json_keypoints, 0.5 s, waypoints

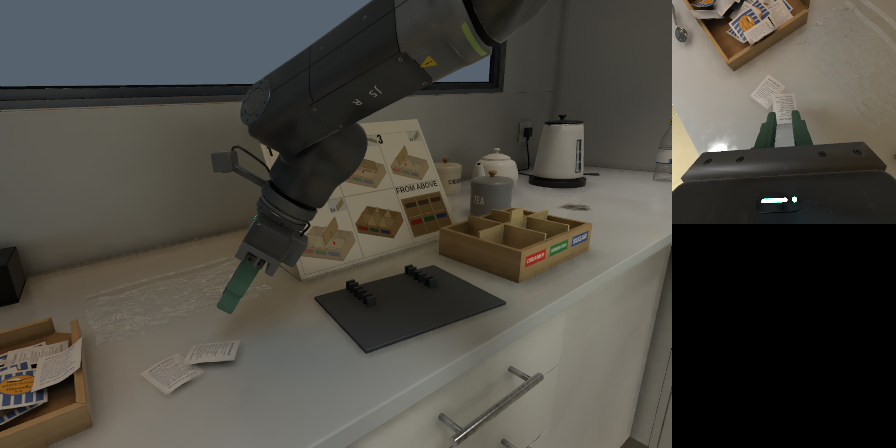R 609 -56 983, 50 28 -82, 50 -86 1, 22. Base. Camera 286 269 1203, 44 -85 -29, -89 -45 -5
{"arm": {"points": [548.8, -89.7, 1081.2, 598.3, -37.7, 982.9, 619.2, -73.6, 983.2]}, "base": [0.0, 0.0, 0.000]}

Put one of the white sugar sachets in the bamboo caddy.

{"arm": {"points": [578.3, -75.4, 1015.0, 627.3, -22.4, 917.0, 648.2, -58.3, 916.8]}}
